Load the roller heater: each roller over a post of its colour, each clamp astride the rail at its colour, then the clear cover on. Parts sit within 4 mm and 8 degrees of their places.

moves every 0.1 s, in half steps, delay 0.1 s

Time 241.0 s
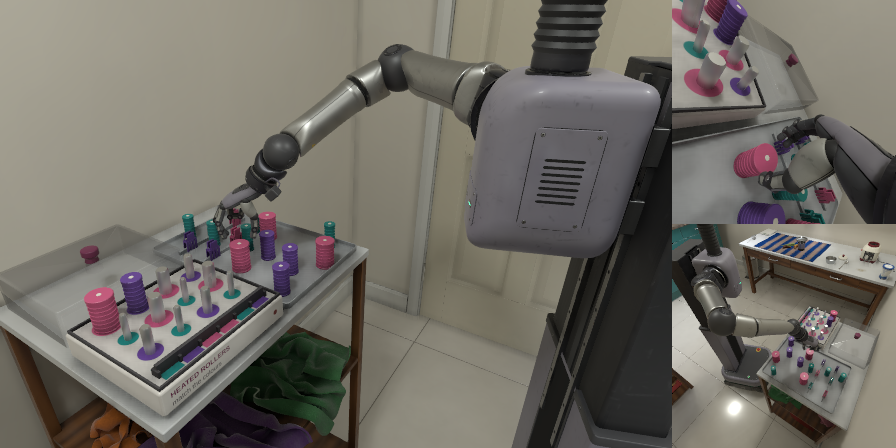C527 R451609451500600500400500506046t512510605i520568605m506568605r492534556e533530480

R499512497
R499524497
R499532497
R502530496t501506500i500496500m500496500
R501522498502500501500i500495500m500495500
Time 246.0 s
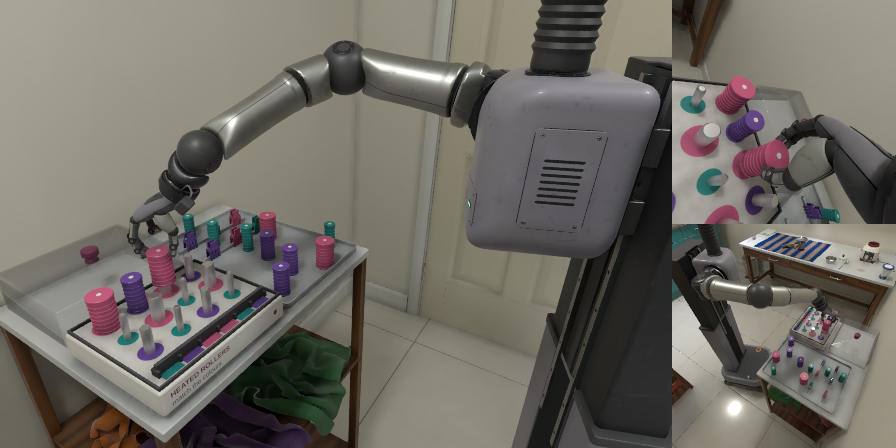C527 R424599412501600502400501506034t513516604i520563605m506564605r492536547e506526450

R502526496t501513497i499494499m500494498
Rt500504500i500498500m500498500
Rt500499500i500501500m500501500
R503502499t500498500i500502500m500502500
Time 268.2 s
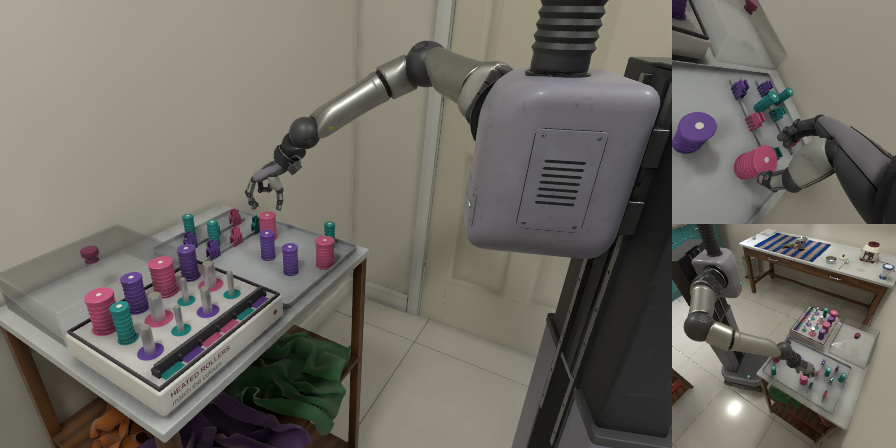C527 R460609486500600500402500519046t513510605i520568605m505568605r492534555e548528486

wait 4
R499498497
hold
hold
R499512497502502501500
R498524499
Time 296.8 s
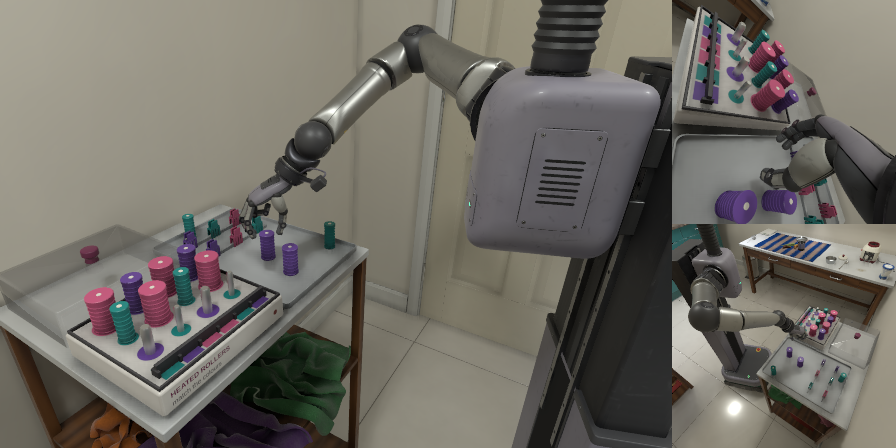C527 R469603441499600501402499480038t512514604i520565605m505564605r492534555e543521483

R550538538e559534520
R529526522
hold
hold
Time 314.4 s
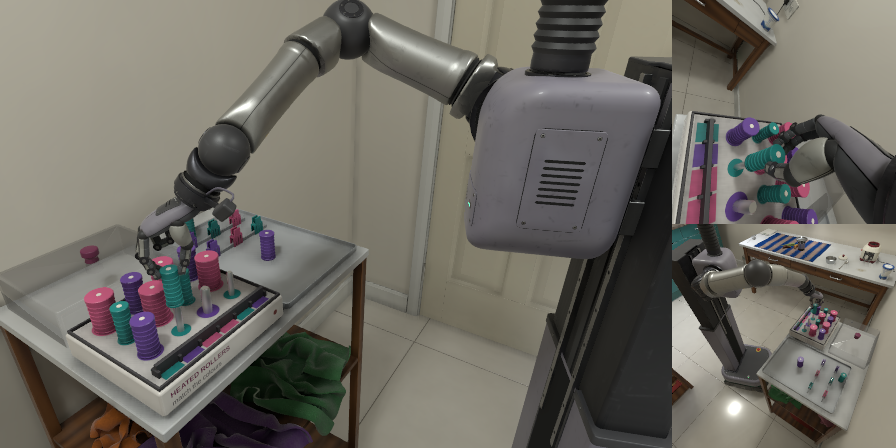C527 R439590386499600500402499480019t512523604i520555605m504555605r492536547e506510441

R503512499
R503520499
R503534499
R501548498
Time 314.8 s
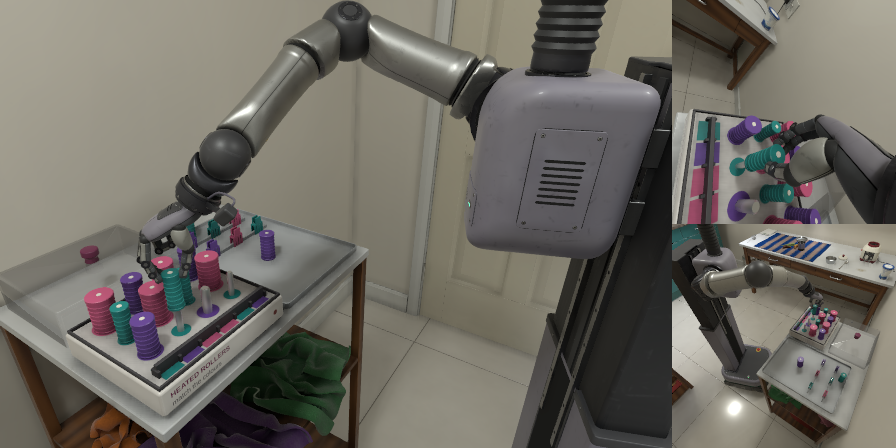C527 R440593387499600500402499480019t512523604i520555605m504555605r492536547e506511441

R501554498
R501552498
R501538498
R504526497t501513496i499492498m500494498
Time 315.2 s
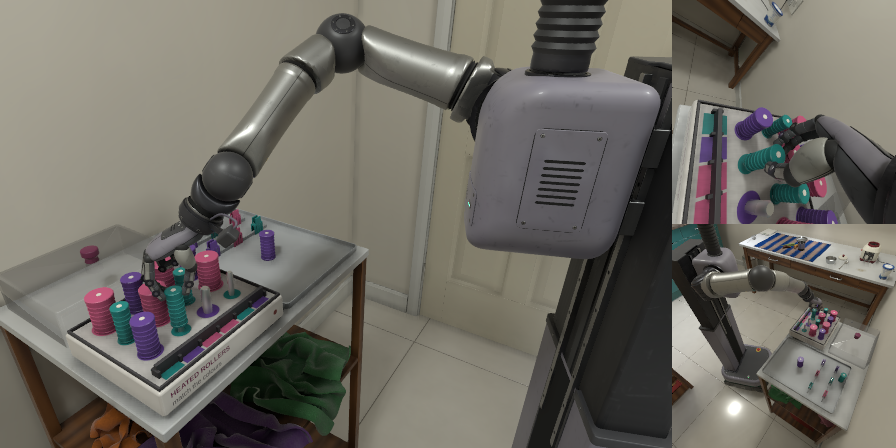C527 R440601387499600500402499480019t512523604i520555605m504555605r492536547e504515440

R503512499500500500500t500505499i500497499m500498499
R503506499t500499500i500501500m500501500
Rt500498500i500502500m500502500
Rt500497500i500504500m500503500
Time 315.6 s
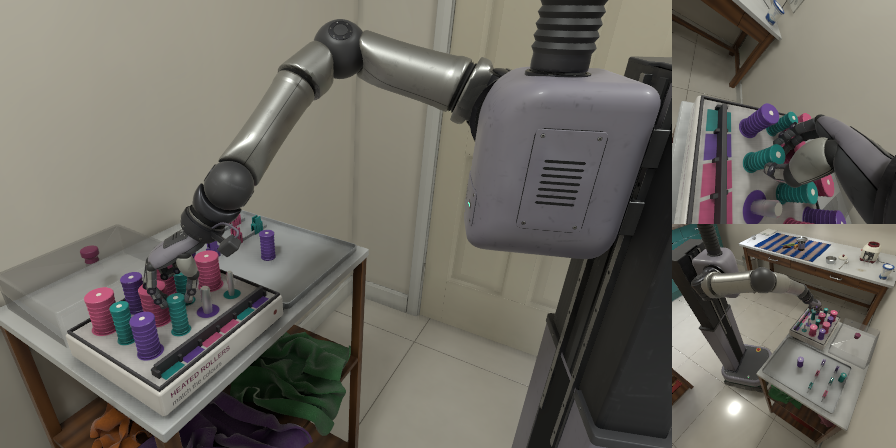C527 R440604386499600500402499480022t512522605i520557606m504556606r492536547e503518439

Rt500497500i500504500m500504500
Rt500497500
Ri500501500r500499504
Rt501499500
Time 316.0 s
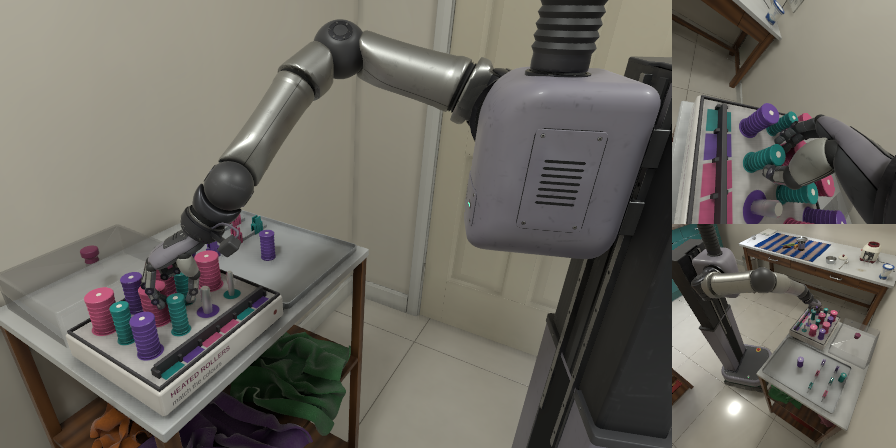C527 R440604387499600500402499480029t512519605i520561606m504560606r492536547e503518439

Rt501500500m501500500r500499504
Rr500499505
hold
hold
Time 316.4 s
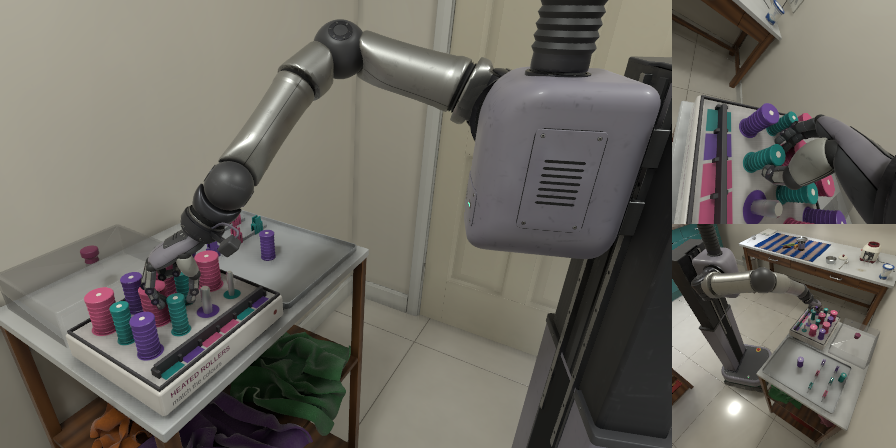C527 R440604386499600500402499480029t513518605i520561606m505560606r492534553e503518439

R501484498r500500502e503496506
R503470504t500497500i500503500m500504500
R509458525500502500500t500496500i500504500m500505500
R520456552500504500500
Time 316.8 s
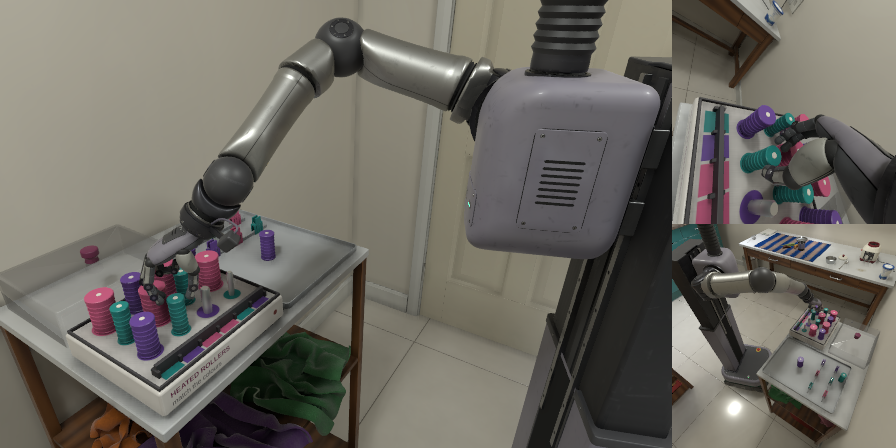C527 R440601387499600500402499481032t513517605i520562606m505562606r492534555e504517440

R529464586500508500500
R538478611500512500500
R542490629501514498500e559484593
R544500635501514498500
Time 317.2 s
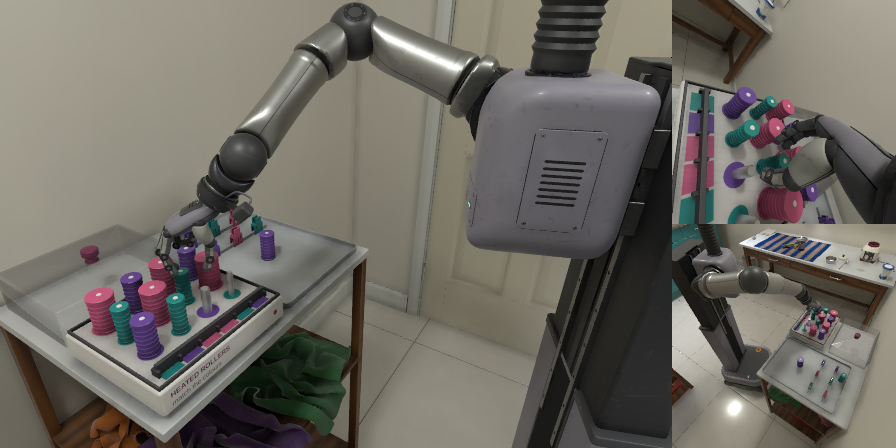C527 R444596401499600500401499485037t513514605i520564606m505565606r492534556e509512449

R545506636501514498500
R545510636500512500500
R545512636500512500500e578508583
R544514635500514500500e579514577
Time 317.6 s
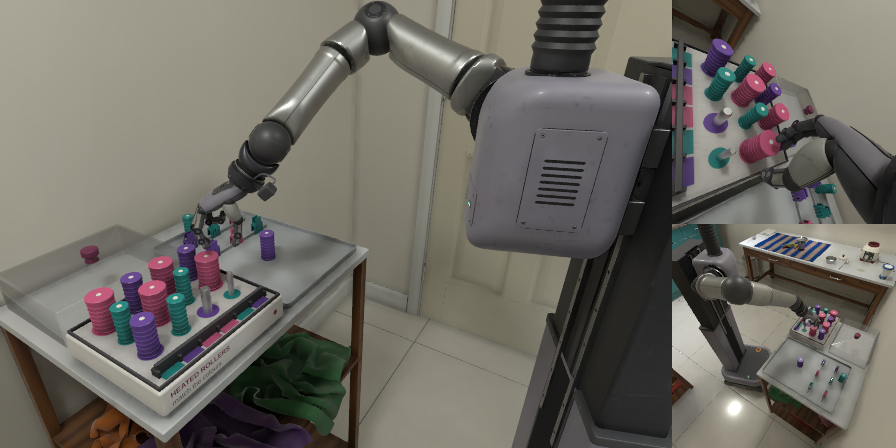C527 R451597423499600500400499492038t513514605i520564606m505565606r492534556e520511464

R545518633501514498500e578516567
R545522633501514498500e577520559
R544530630501512498500e574524553
R542536625500512500500
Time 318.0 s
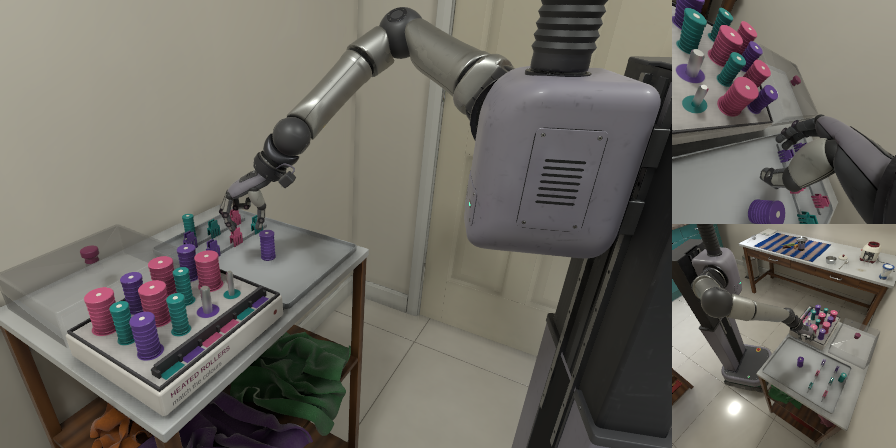C527 R458600445500600500400500500038t513514605i520564606m505565606r492534556e533513476

R535544605500510500500
R526544578500508500500
R516538547
R508526523
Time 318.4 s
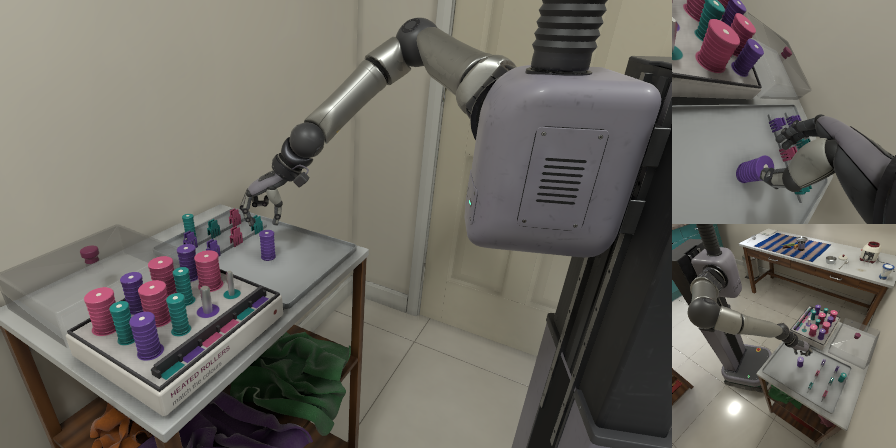C527 R463607461500600500400500505038t513514605i520564606m505565606r492534556e542518482

R502514508
hold
hold
hold
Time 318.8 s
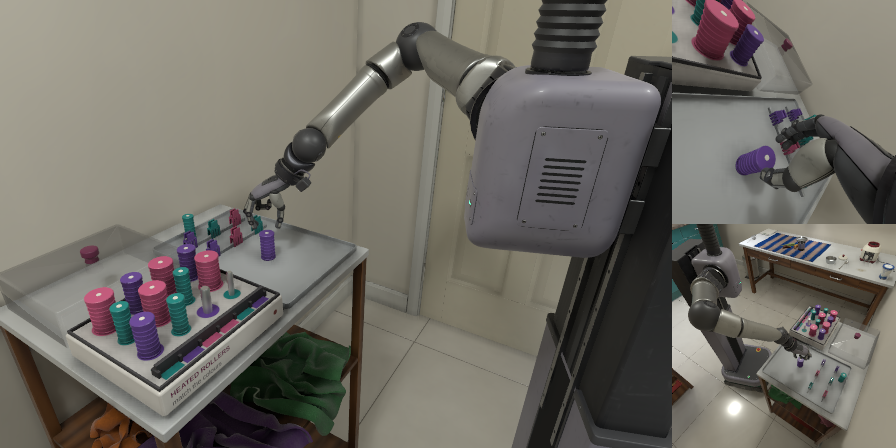C527 R463610464500600500400500506038t513514605i520564606m505565606r492534556e542520483

hold
hold
hold
R500498496
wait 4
R501512498501502498500
R501524498
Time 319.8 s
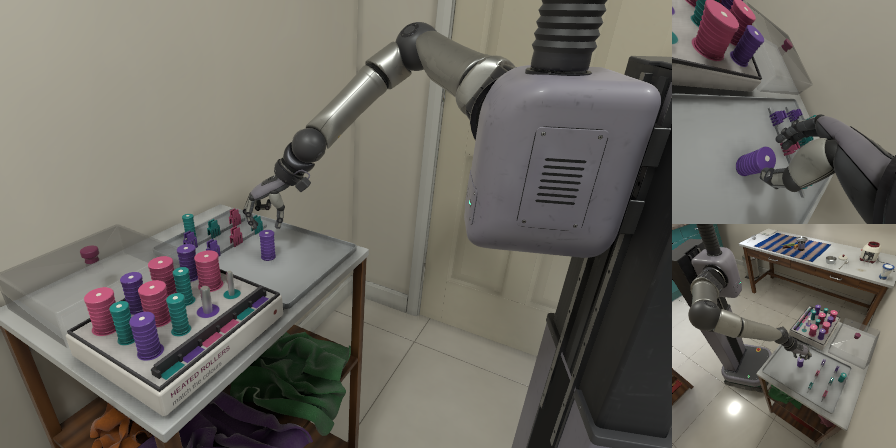C527 R463610463500600500400500506038t513514605i520564606m505565606r492534556e542520483

R501532498
R501530498t500506500i500495500m500495500
R501522498i500494500m500494500
R501514498t500506500i500494500m500494500
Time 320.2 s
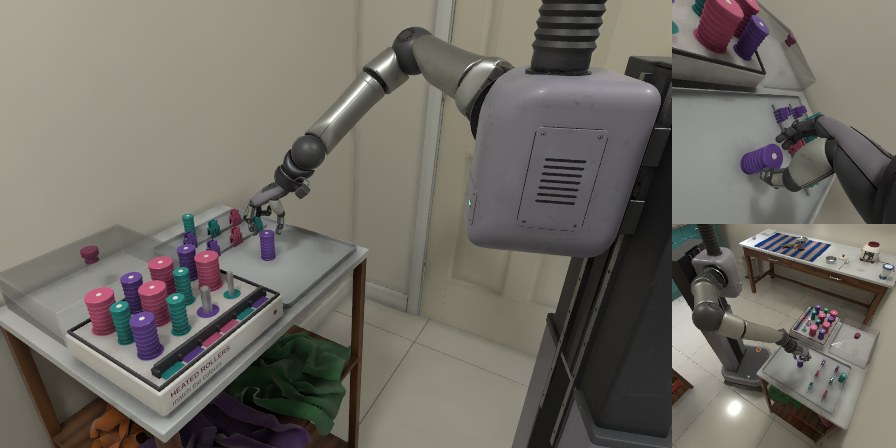C527 R463614463501600500400501507036t513515605i520564606m505564606r492534556e540522483

Rt500501500i500494500
Rt500504499i499497499m500497499
Rt501511498i499495499m500495498r500500498
Rt502519495i499494498m500493497
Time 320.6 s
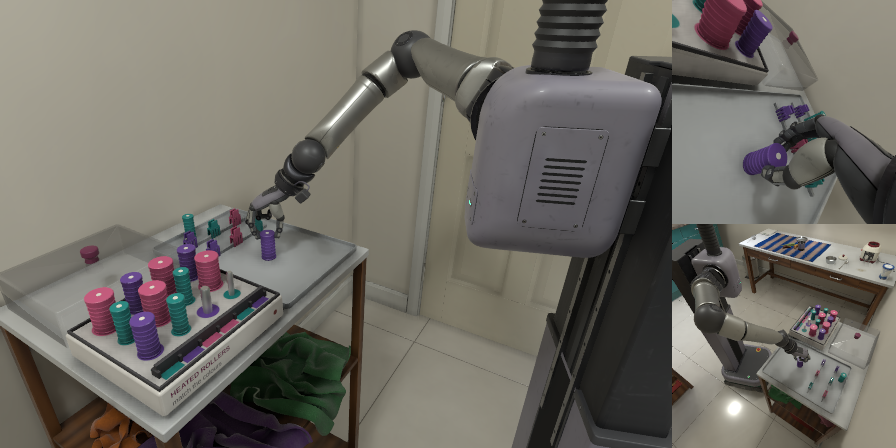C527 R463616463501600500400501507029t512517605i520558606m505560606r492534556e540523483

Rt502519495i499493498m500492497r500500497
Ri499492498m499491497
Ri499491498r500500498
Rr500500498
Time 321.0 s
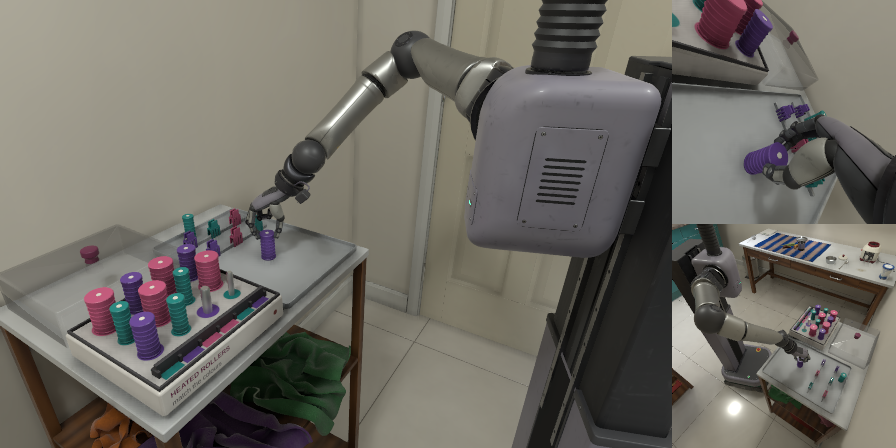C527 R463616463501600500400501507026t513520604i520558605m505559605r492534553e540523483

R501490498m500491497r500500498
R501474498
R499444493t501517495r500500498e518470501
R496412482e522450496
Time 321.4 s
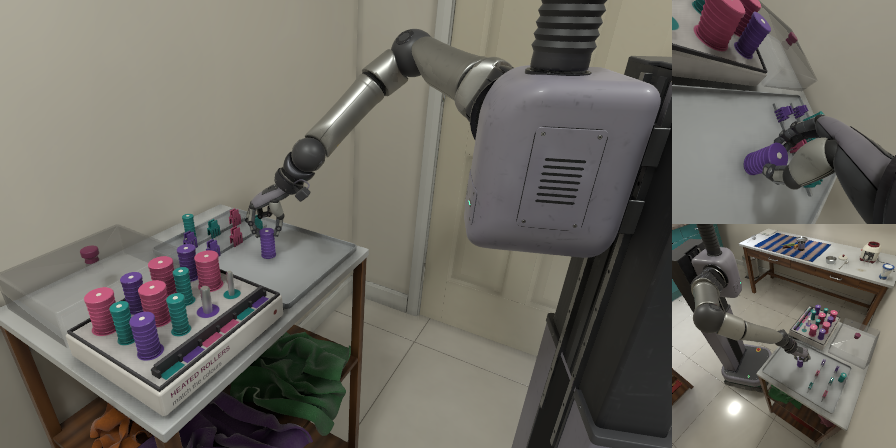C527 R463614463501600500400501507026t513520604i520558605m505559605r492534550e540523483

R490392459e516438488
R484390428r500501498e495434475
R476406396
R470424375
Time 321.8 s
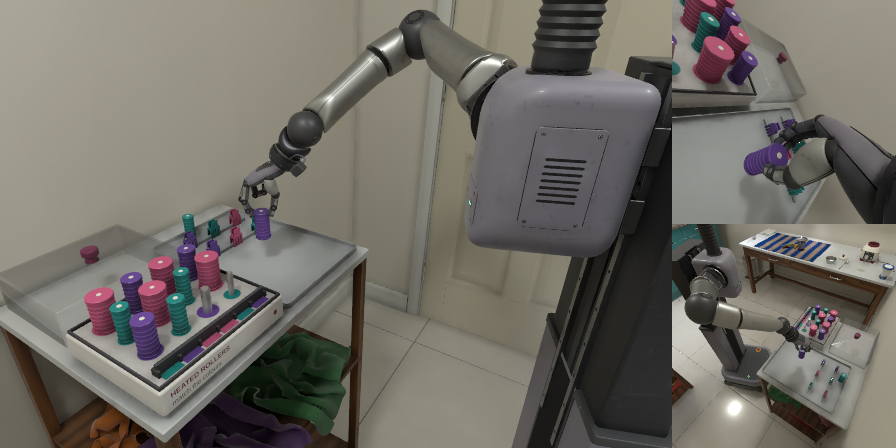C527 R462598456500600500400500507026t513520604i520558605m505559605r492535548e543514481

R467442362
R466456357r500501499
R466466352e421474428
R464474351
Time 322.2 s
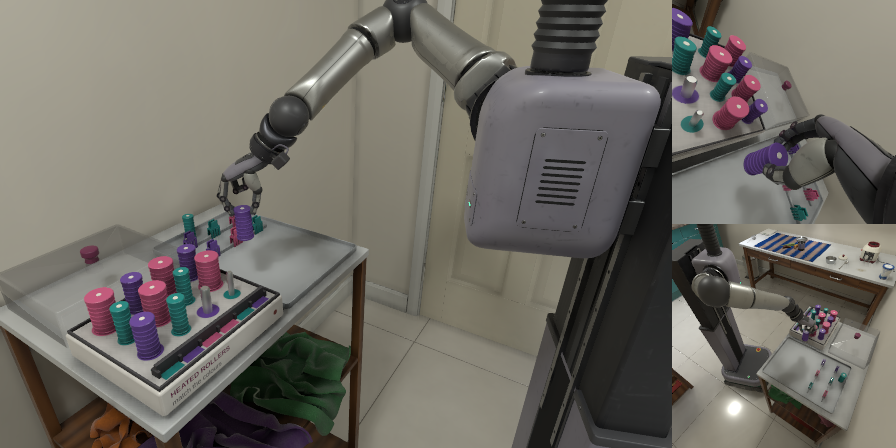C527 R456589435501600501400501507026t513520604i520558605m505559605r492536547e533506472

R465482350
R465490350
R467502362
R472516383
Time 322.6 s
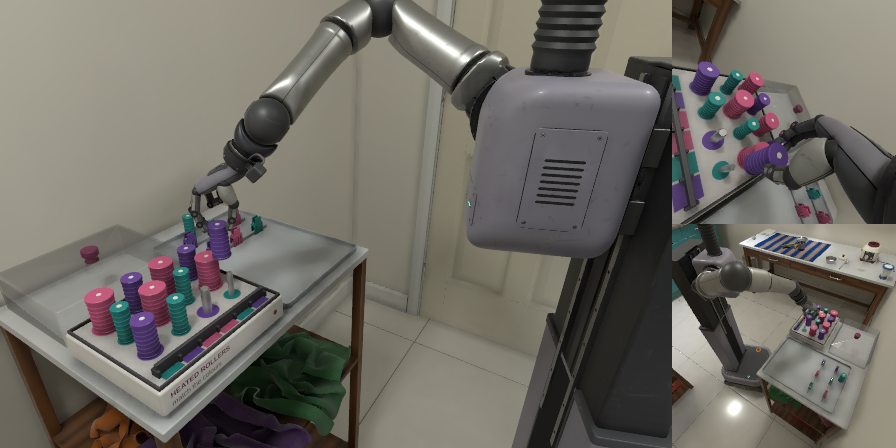C527 R450586412501600501400501507026t513520604i520558605m505559605r492536547e520503459

R481524417
R490524451
R496516478
R500508491
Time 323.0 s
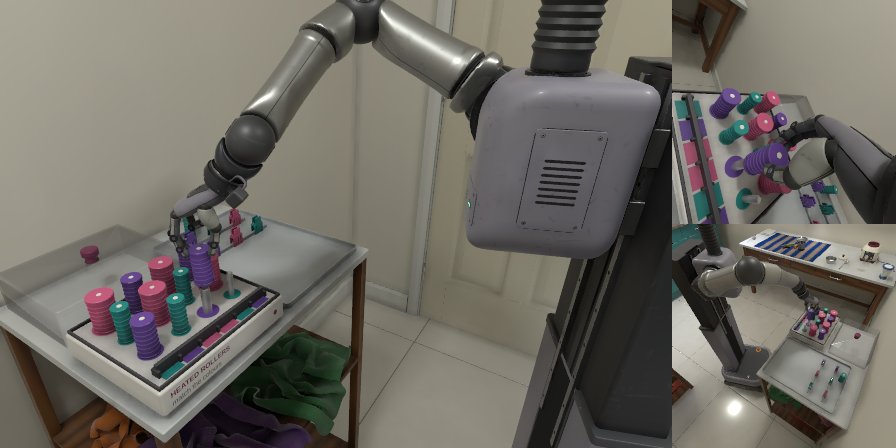C527 R447590399501600500400501507026t513520604i520558605m505559605r492536547e512505447

hold
hold
R501500498
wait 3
R503502499499500502500t500517496
R504506497496498503500
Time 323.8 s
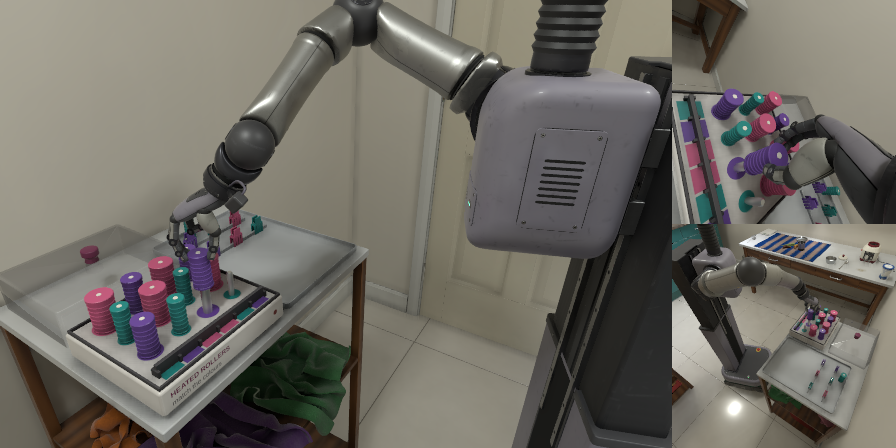C527 R447590398501600500400501507026t513520604i520558605m505559605r492536547e511505446

R504512497
R504520497
R501534498
R501548498
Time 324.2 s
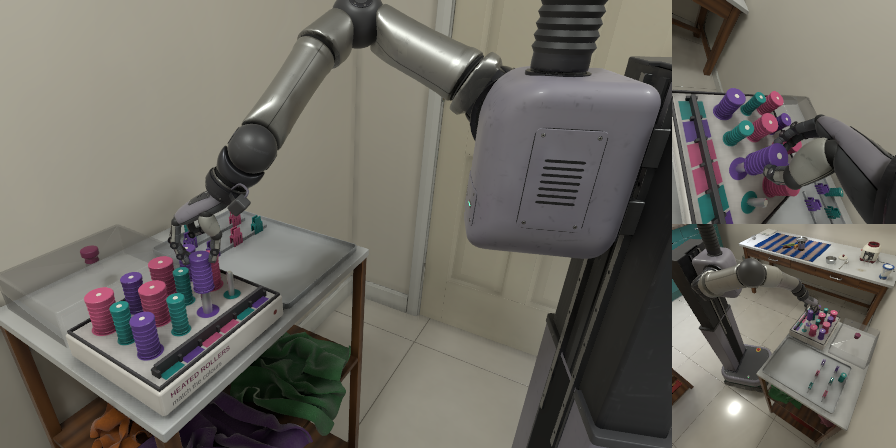C527 R447592398500600499400500506026t512520604i520558605m505559605r492536547e510507447

R501554498
R501550498e483538498
R501538498
R501526498t502514497i499494498m500493498
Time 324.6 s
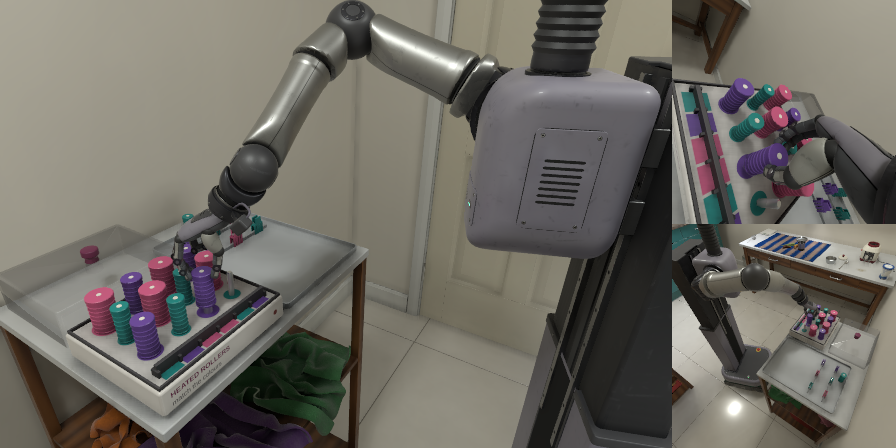C527 R447600398500600499400500506026t512520604i520558605m505559605r492536547e508511446

Rt500505499i500498499m500498499
R503506499t500499500i500501500m500501500
Rt500498500i500502500m500502500
Rt500497500i500503500m500503500
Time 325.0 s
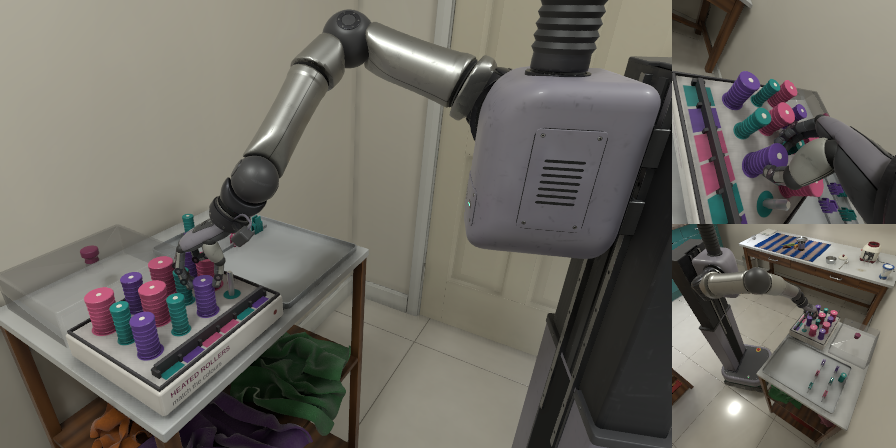C527 R447604398500600499400500506028t511518604i521559605m505560605r492536547e507514446

Rt500497500i500504500m500504500
R501500498t500497500i500503500m500503500
Ri500502500m500501500r500499504
Rt501500500r500498505
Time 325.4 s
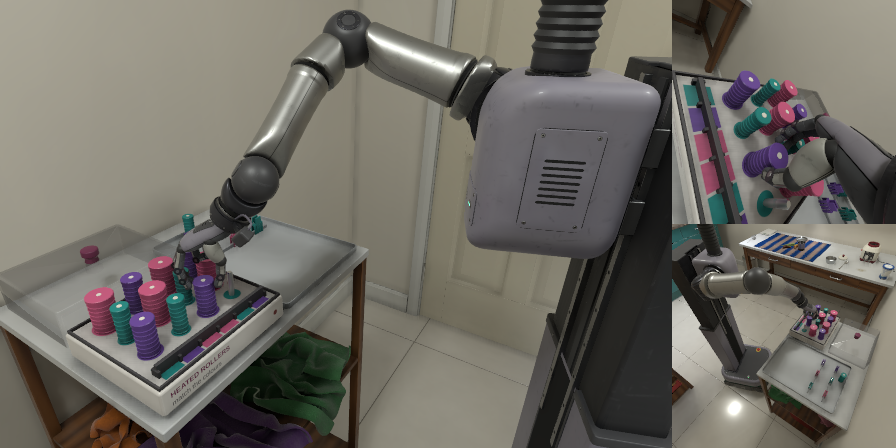C527 R447604398500600499400500506035t511515604i521562605m505564605r492536547e507514446

Rr500498507
Ri499501500
Rr500500503
Rr500500502
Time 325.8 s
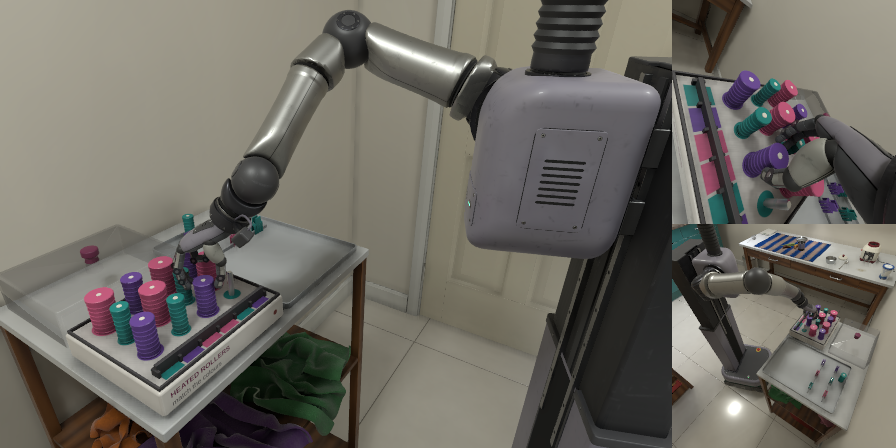C527 R447604398500600499400500506036t512515604i520563605m505564605r492534553e507514446

hold
hold
R501488498
R501480498
R501470498
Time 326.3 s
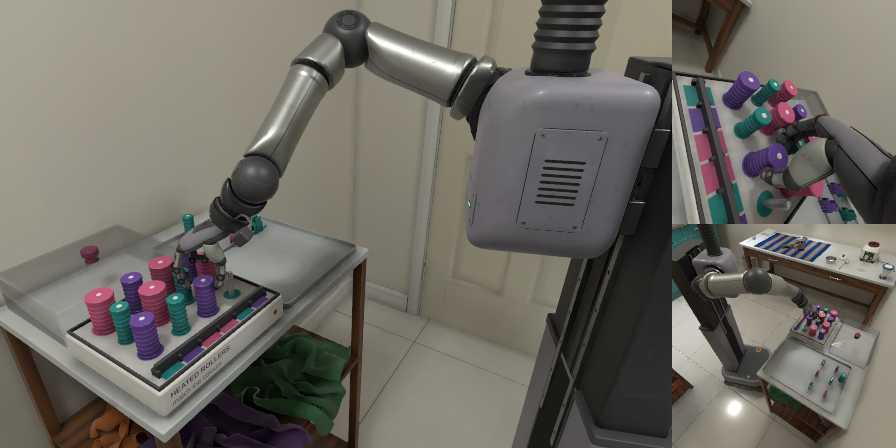C527 R447603398500600499400500506036t512515604i520564605m505564605r492534555e507514446

R503466499
R503470499
R501478498
R501488498
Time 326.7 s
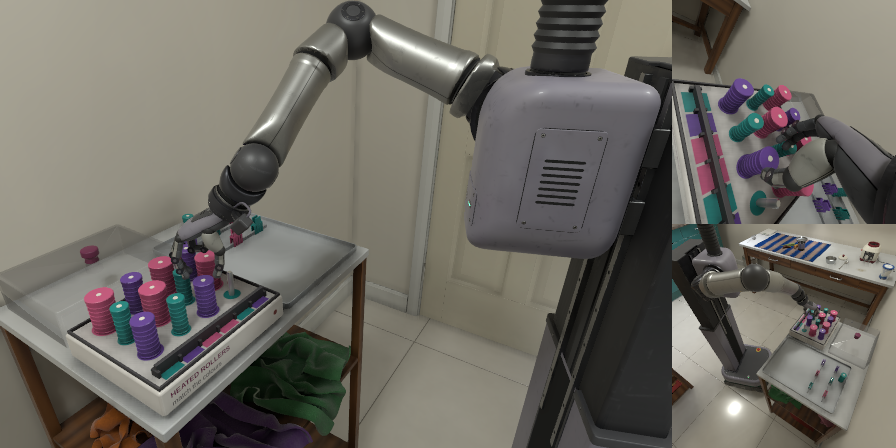C527 R447599398500600499400500506036t512515604i520564605m505564605r492534555e508511446

hold
hold
hold
hold
B499497507
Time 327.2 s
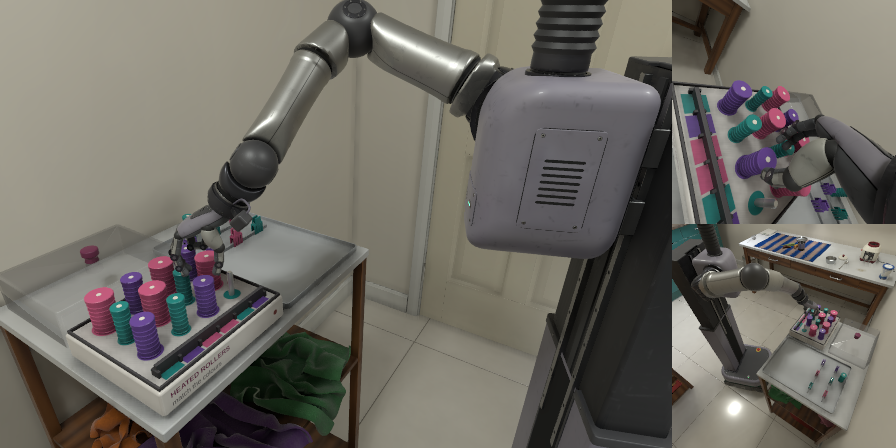C527 R447598398500600499400500506036t512515604i520564605m505564605r492534555e509510446

B497493518
B494487532
B492482544
B490477555
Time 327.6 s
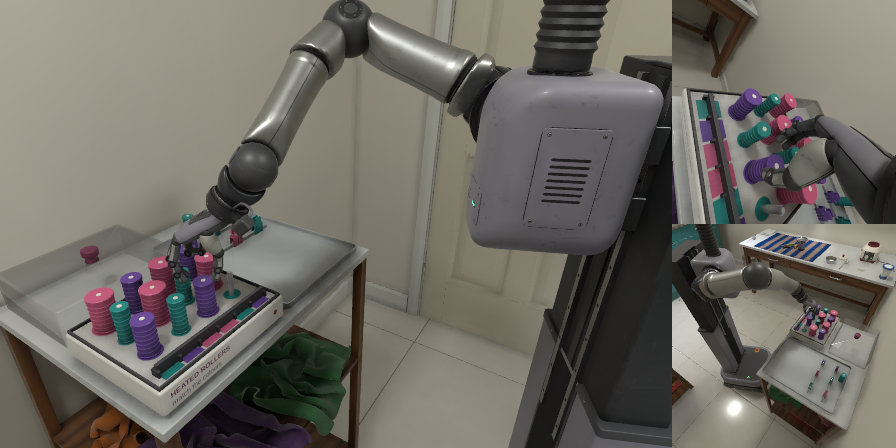C527 R448598393500600499400500499036t512515604i520564605m505564605r492534555e507510445

B489474563
B489471570
B489469575
B488468577
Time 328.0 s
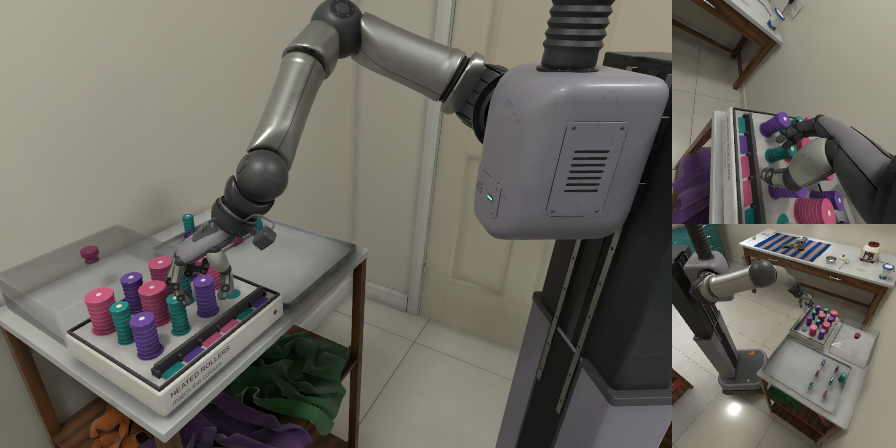C527 R454598378500600499402500480036t512515604i520564605m505564605r492534555e502510441

B488469577
B488470574
B489472569
B490475562
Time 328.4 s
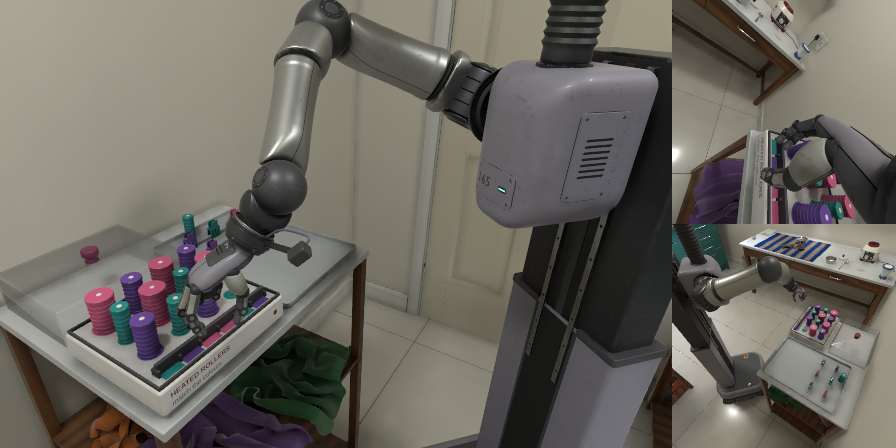C527 R464598363500600499409500459036t512515604i520564605m505564605r492534555e496510435

B491479552
B493483541
B495488529
B498494516
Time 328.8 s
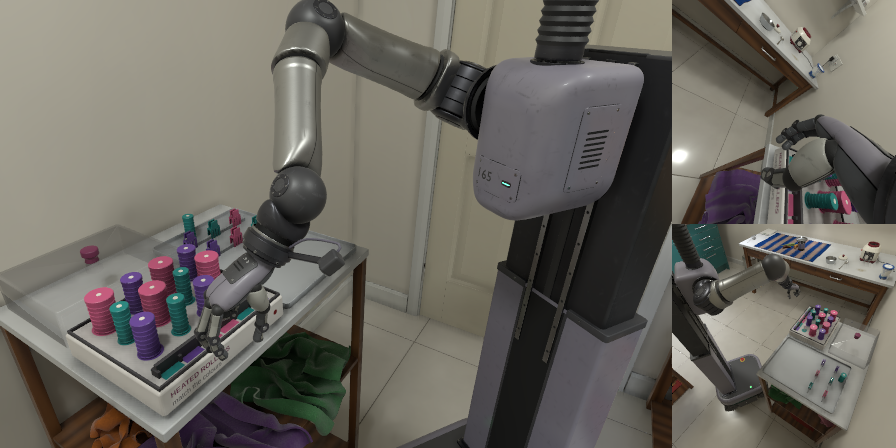C527 R472598355500600499416500446036t512515604i520564605m505564605r492534555e493510430

hold
hold
hold
hold
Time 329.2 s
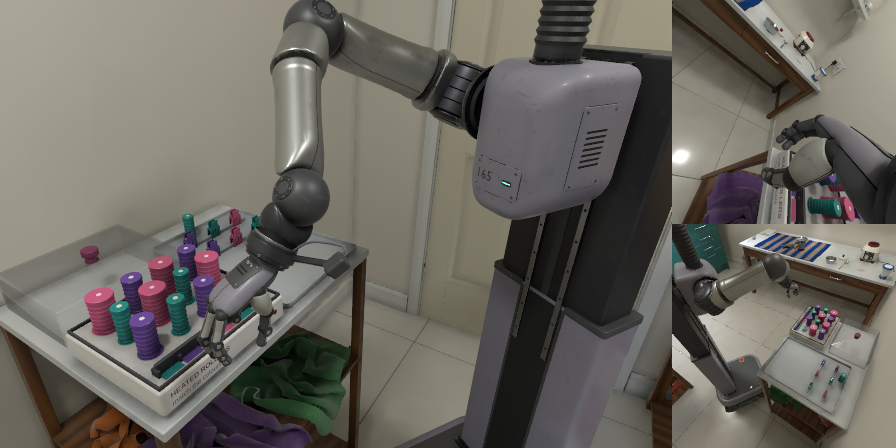C527 R473598353501600499417500444036t512515604i520564605m505564605r492534555e493510429

hold
R496488512500502500500t501502500i500499500m500499500
R490478527500506500500t501508499i500497500m500496499r500500499
R475470559500512500500t500503500i500499500m500499500r499500500
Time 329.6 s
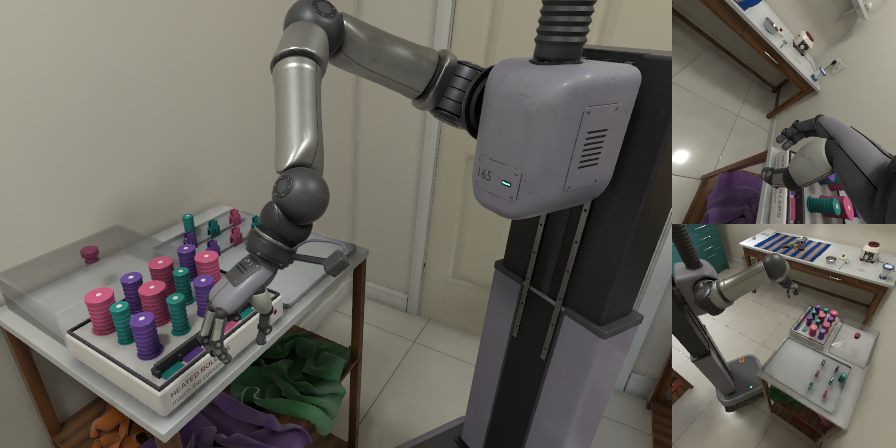C527 R473597354501600499417500445035t512516604i520563605m505564605r492534555e493510429

R462472593500518500500t501508499i500496500m500496499r500500499
R447478619500524500500t500498500i500499500m500499500r500500501
R443486633500526500500e504490607
R440494638502528501500e507500610
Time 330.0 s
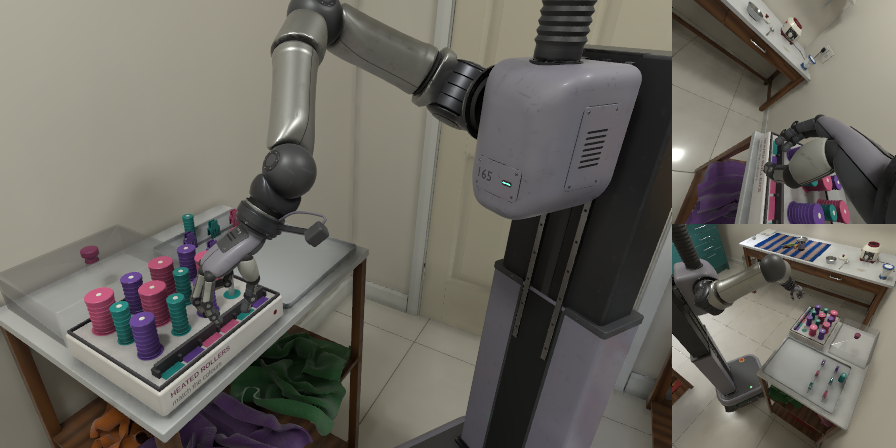C527 R466593369500600498411500454027t513521604i520560605m505560605r492534555e493506440

R440500638502528501500
R439504640502528501500
R439504640500528500500
R439506640501528498500
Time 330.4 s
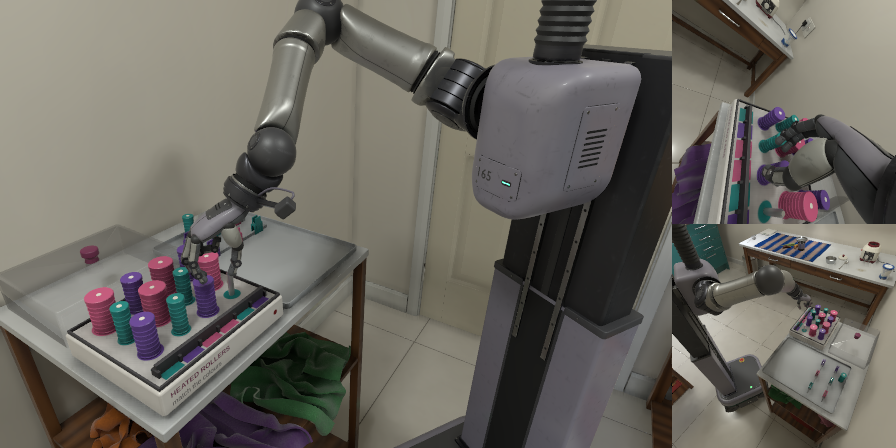C527 R455593391500600499405499468030t513518604i520561605m505561605r492534556e495506458

R440508638501530498500e525522588
R440510638503530499500e527526585
R441510639502528501500
R439512640502528501500
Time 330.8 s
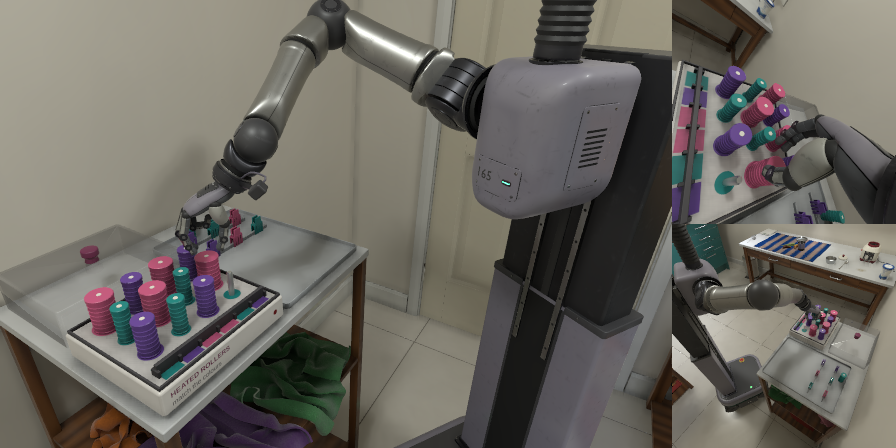C527 R445594414501600499401500483030t513518604i520561605m505561605r492534556e499509472

R440512638502528501500
R440514638502528501500
R440514638502528501500e522530544
R439516640502528501500e517530536
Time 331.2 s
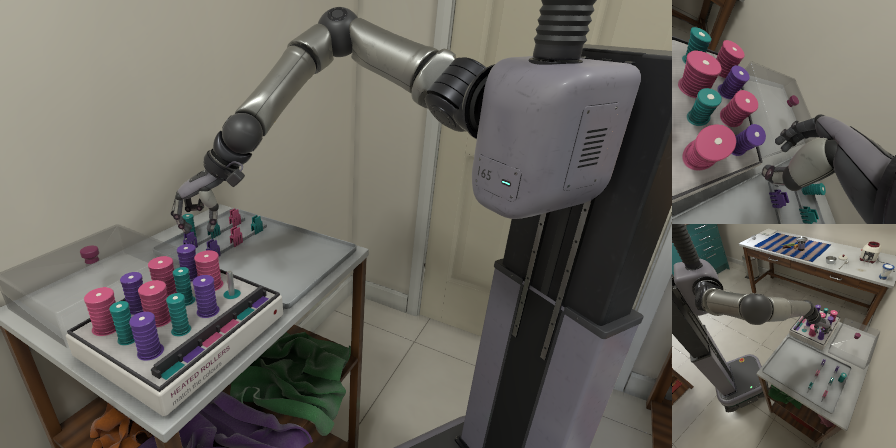C527 R435597436500600499400500499030t513518604i520561605m505561605r492534556e503513483

R439516640502530501500e511530526
R439520640502530501500e503526515
R440522638502528501500e494528506
R441526636502528501500
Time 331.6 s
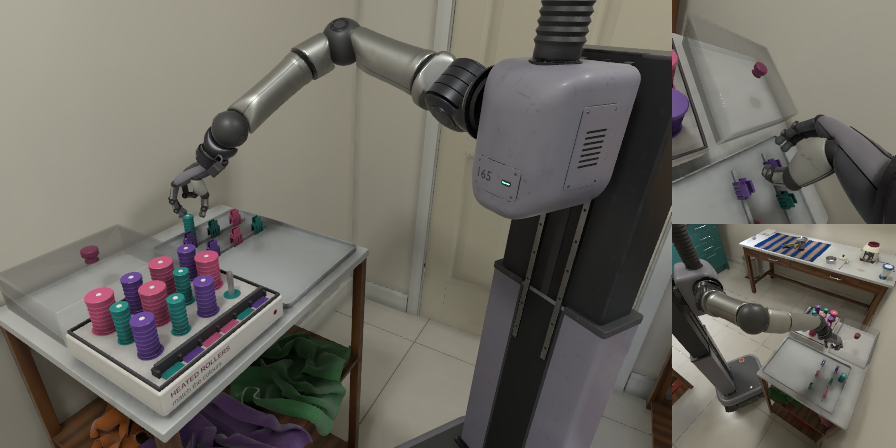C527 R425600459500600499401500515030t513518604i520561605m505561605r492534556e505518488

R441530632502526501500
R448536613502524501500
R458538591502518501500
R473532558502512501500
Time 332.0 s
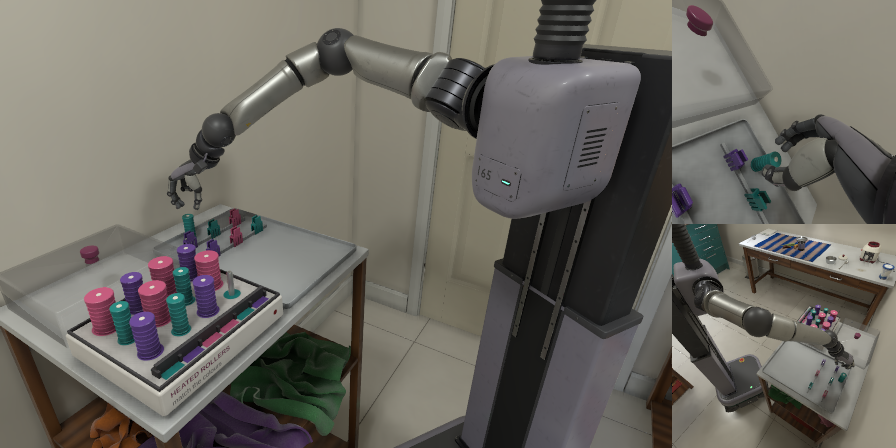C527 R416605479500600500404500529030t513518604i520561605m505561605r492534556e503523486

R487524534
R495512513499504502500
hold
hold
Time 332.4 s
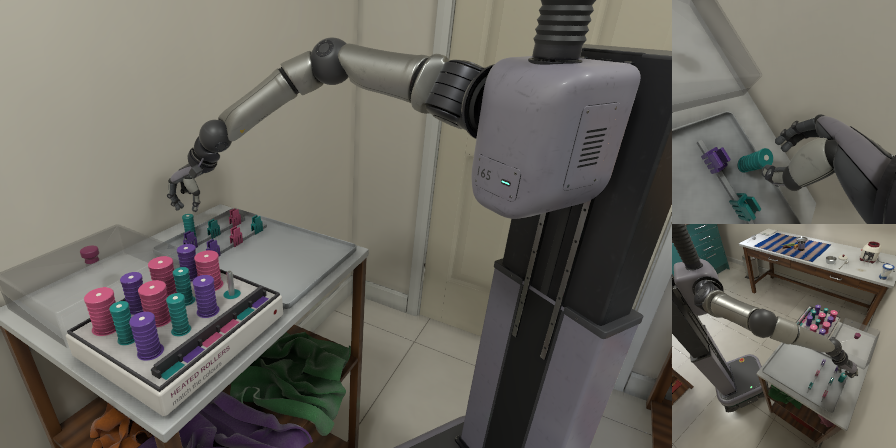C527 R413609485500600500406500533030t513518604i520561605m505561605r492534556e500527484

hold
R500512500502500501500
R500524500502502501500
R500532500
R500530500t500503500i500496500m500497500
